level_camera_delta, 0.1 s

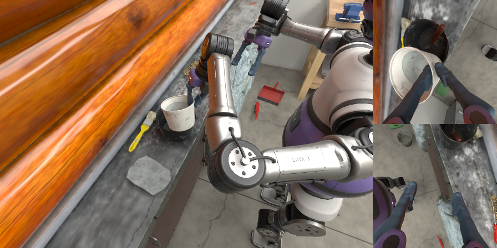R 191 460 679, -38 88 -27, -57 0 82, 70. L 0 492 530, -33 94 4, 91 31 27, 3. Camera 663, -4 75 66, 100 5 0

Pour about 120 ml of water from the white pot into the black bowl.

R501500500 L501502504491501498497
